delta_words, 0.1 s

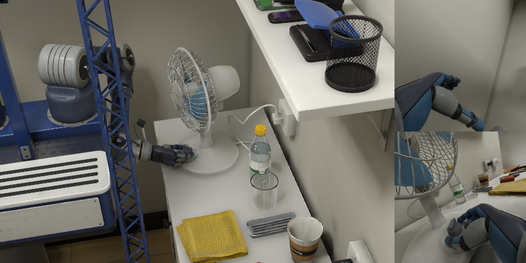R -105 1208 1471, 74 35 58, 63 -5 -77, 23, tips 13 15 104, 12 64 105, 5 37 62, -9 34 55. L -669 803 1725, 99 15 -3, -9 40 -91, 81, tips 13 10 103, 18 -89 104, 3 -89 105, -11 -90 102. Camera 1255, -3 61 79, 100 6 0

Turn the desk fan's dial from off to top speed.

R right 0 tipaway 0 close 12t500506500i500493500m500499500r500500500 L right 0
